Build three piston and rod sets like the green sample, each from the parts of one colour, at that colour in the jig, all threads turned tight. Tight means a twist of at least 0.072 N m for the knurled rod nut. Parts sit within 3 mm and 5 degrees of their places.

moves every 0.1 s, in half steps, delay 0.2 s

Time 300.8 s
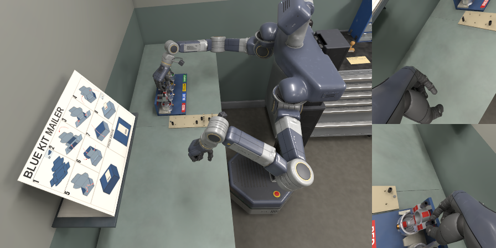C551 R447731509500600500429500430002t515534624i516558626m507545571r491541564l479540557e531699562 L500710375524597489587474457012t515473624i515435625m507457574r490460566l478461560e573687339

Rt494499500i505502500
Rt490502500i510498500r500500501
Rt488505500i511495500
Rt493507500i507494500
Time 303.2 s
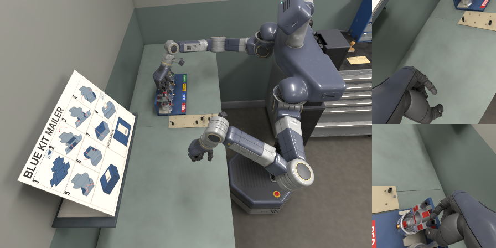C551 R447731509500600500429500430008t514530625i517563626m507545572r491541565l479540557e531699562 L500710375524597489587474457012t515473624i515435625m507457574r490460566l478461560e573687339

Rt504508499i498492499
Rt507509499i495491498
Rt508505500i496494499
hold
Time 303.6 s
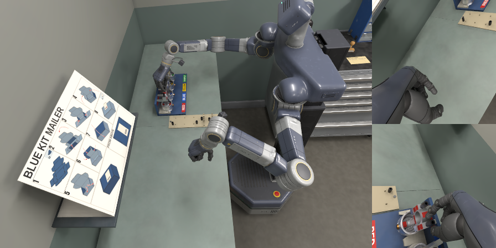C551 R447731509500600500429500430000t505538624i526555625m507545572r491541565l479540557e531699562 L500710375524597489587474457012t515473624i515435625m507457574r490460566l478461560e573687339

Rt507504499i497495498
Rt508504498i497495497
Ri496495497
Rt509506498i496495498
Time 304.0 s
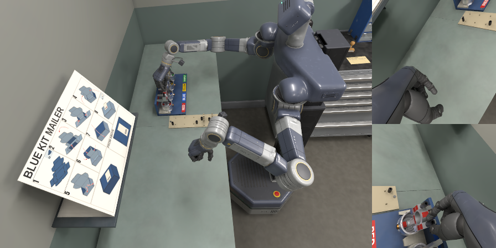C551 R447730509500600500429500430000t507538625i524555626m507545572r491541565l479540557e531699562 L500710375524597489587474457012t515473624i515435625m507457574r490460566l478461560e573687339

Rt509507498i496494498
Ri497494498
Rt507508497
Rt503499500i498501500
